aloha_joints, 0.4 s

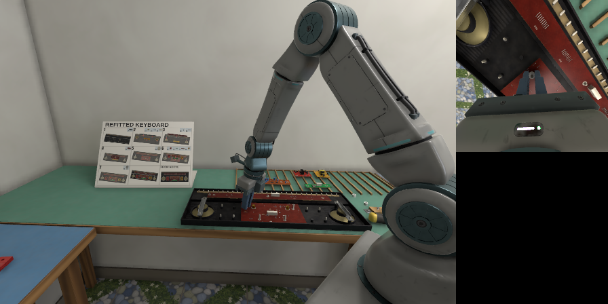R joints 4 32 -4 121 16 17 -32, 519 -44 28, 17 3 -98, 18 -98 0, 11. Torso joints 494. Base. Camera 45 465 445, 71 -63 -30, -66 -75 1
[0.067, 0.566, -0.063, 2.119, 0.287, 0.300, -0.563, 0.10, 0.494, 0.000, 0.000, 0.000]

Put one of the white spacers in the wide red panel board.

[0.060, 0.570, -0.069, 2.115, 0.284, 0.305, -0.557, 0.24, 0.494, 0.000, 0.000, 0.000]
